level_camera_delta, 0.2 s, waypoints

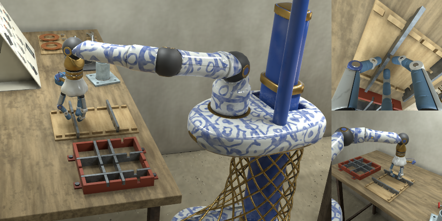R -270 890 1635, 0 100 0, 96 0 29, 28, tips 0 -22 146, 19 11 147, -19 11 147. Base. Camera 1780, 3 46 89, 100 -5 0

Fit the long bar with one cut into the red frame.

R499499500500500501491t500505500i495497500m505497500 B500501500
